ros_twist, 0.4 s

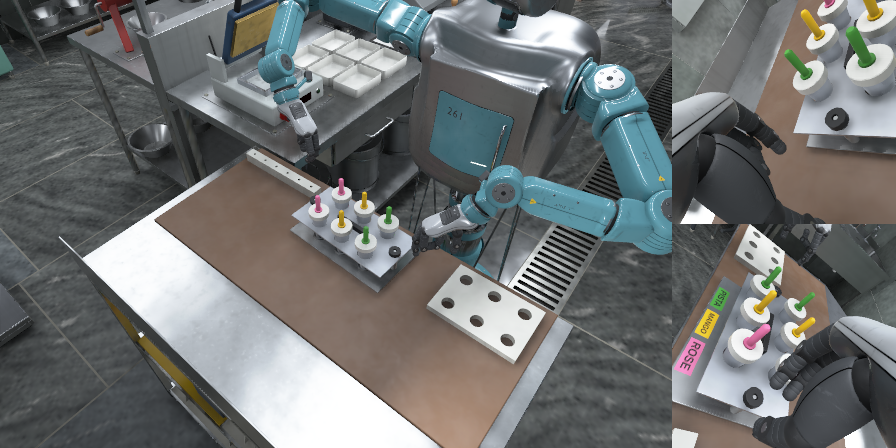R 386 -314 1048, 0 0 -100, 34 94 0, 28, tips 15 25 125, 22 68 125, 4 69 125. L 425 105 1003, 0 0 -100, -70 71 0, 46, tips 15 -5 125, 15 -88 126, 6 -43 74. Base. Camera 1056 378 1798, -51 -45 -73, -65 76 -2

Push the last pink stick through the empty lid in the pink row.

finished: true
